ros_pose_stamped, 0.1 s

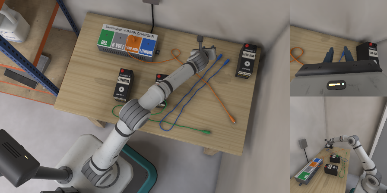R 842 -71 128, 71 10 -70, 48 -79 38, 34. Base. Camera 188 -281 1538, 19 21 -96, 61 -79 -6
pose: {position: {x: 0.8425, y: -0.0714, z: 0.1282}, orientation: {x: 0.866, y: 0.313, z: 0.381, w: 0.082}}
gripper: {position: 0.0335}
base: {forward: 0.0000, left: 0.0000, turn_left: 0.000}

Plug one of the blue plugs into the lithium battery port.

pose: {position: {x: 0.8570, y: -0.0955, z: 0.1138}, orientation: {x: 0.902, y: 0.180, z: 0.389, w: 0.051}}
